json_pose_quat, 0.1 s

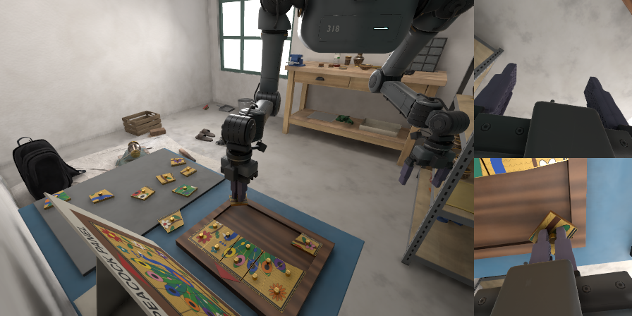R 383 -319 73, 0 0 -100, -48 -88 0, 11. L 200 276 52, 0 0 -100, 0 -100 0, 94. Base. Camera 902 -251 496, -86 -12 -49, -14 99 0
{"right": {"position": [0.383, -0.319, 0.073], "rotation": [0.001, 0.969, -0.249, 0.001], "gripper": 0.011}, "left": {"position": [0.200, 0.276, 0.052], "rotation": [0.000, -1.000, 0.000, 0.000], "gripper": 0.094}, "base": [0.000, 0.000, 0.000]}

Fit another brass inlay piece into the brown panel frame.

{"right": {"position": [0.398, -0.292, 0.073], "rotation": [-0.002, 0.947, -0.320, -0.002], "gripper": 0.000}}
